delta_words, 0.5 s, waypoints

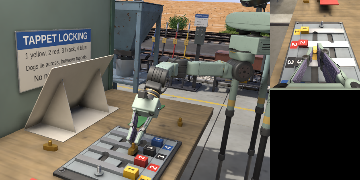R 20 382 762, -30 70 -65, -91 0 42, 11. Base. Camera 453, 2 28 96, 100 -5 0

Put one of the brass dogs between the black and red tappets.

R left 2 down 11 near 4 tipaway 4 tipright 2 close 11 B500500500
